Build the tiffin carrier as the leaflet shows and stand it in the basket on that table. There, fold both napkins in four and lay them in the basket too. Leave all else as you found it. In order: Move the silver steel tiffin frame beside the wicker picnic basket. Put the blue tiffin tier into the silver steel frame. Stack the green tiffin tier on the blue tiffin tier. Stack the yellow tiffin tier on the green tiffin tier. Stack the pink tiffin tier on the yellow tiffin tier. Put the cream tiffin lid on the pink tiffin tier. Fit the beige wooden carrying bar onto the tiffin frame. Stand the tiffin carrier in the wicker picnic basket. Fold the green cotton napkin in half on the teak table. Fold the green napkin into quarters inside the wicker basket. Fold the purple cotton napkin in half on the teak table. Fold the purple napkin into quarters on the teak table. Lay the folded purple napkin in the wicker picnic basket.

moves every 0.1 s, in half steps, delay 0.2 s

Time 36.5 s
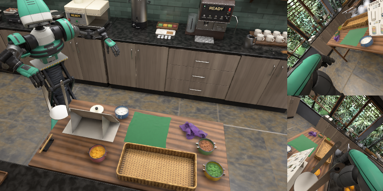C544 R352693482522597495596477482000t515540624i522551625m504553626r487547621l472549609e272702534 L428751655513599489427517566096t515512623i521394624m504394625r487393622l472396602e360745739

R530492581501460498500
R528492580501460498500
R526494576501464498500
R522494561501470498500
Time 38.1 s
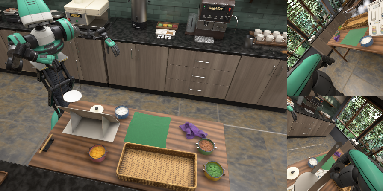C544 R363693510522597506593478529000t515539624i522551625m505553625r487547621l472549609e280704537 L428751655513598488427517566096t515512623i521394624m504394625r487393622l472396602e360745739

B500502500
Rm502481487 B502509499
B504519498
B506529497
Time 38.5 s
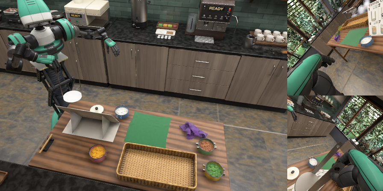C544 R363693510522597506593477528000t515539624i522551625m504552625r487547621l472549609e281704538 L428751655513598489427517566096t515512623i521394624m504394625r487393622l472396602e361745739

B507537496
B509545495
B510552494
B511558494
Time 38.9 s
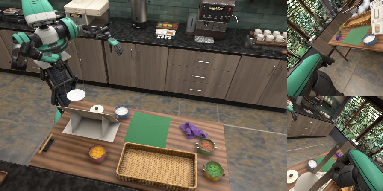C544 R372693517522597506593477528000t515539624i522551625m504552625r487547621l472549609e292704547 L439751661513598489428517567096t515512623i521394624m504394625r487393622l472396602e374745747

B512561493
B513563493
B513563493
B512562494
